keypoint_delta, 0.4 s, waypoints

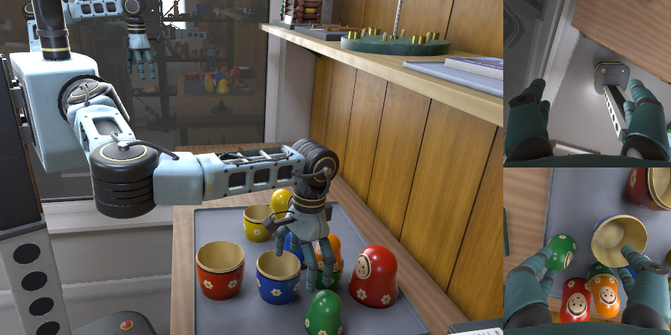R 109 474 587, -1 100 1, -45 -1 89, 95, tips 18 -56 131, 19 55 131, -19 56 131, -19 -56 131. L -389 252 1352, 0 100 0, 58 0 -81, 112, tips 19 66 131, 19 -66 131, -19 -66 131, -19 66 131. Base. Camera 588, 1 41 91, 100 -2 0

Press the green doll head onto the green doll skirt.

R544509453504498492502501501t500500500i500500500m500501500r500500500 L500500500 B500500500
